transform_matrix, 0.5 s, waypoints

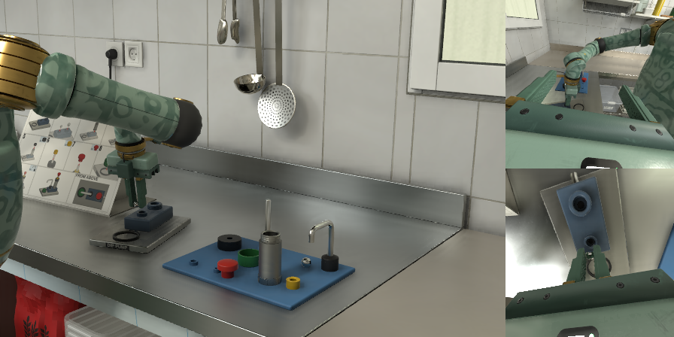R 477 -75 88, 16 4 -99, 21 -98 -1, 14. L 399 148 351, -5 -100 -7, -99 6 -12, 110. Base. Camera -638 -1153 546, 80 54 -24, 56 -83 1
right matrix: 0.964 0.212 0.158 0.477 0.208 -0.977 0.041 -0.075 0.163 -0.007 -0.987 0.088; gripper: 0.014
left matrix: -0.123 -0.991 -0.050 0.399 -0.063 0.058 -0.996 0.148 0.990 -0.119 -0.070 0.351; gripper: 0.110
base: 0.000 0.000 0.000

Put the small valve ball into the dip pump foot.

right matrix: 0.964 0.212 0.158 0.492 0.208 -0.977 0.041 -0.076 0.163 -0.007 -0.987 0.077; gripper: 0.011
left matrix: -0.123 -0.991 -0.050 0.399 -0.063 0.058 -0.996 0.148 0.990 -0.120 -0.070 0.351
